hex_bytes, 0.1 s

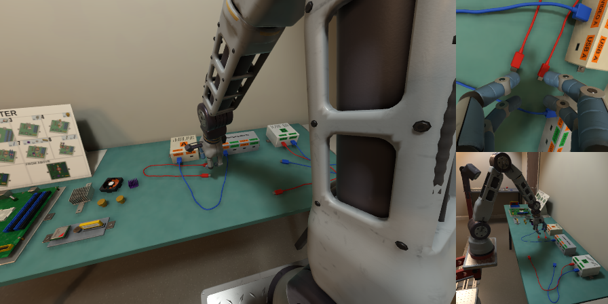R -74 429 461, -16 94 29, -43 -33 84, 30, tips 18 -23 147, 18 23 146, -18 23 146, -18 -23 147. Base. Head -13 40. Camera 514, 0 64 77, 100 0 0

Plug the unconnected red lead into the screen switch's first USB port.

8717C381681C80F981C2D800800800800800800800800800800800800800800800800800
